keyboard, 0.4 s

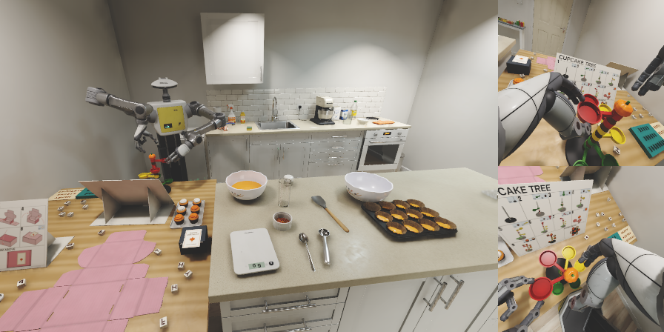R -654 434 1288, 38 89 25, -75 45 -49, 78, tips 11 4 134, 26 98 135, 7 98 135, -11 43 71. L -546 526 1290, -82 57 -7, -9 1 100, 49, tips 14 -20 133, 25 -83 134, 6 -87 135, -11 -44 71. Base. Camera 779, 0 41 91, 100 1 0

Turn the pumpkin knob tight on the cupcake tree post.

R> x1 L> z12 thumb 0 3 1 index 2 -2 0
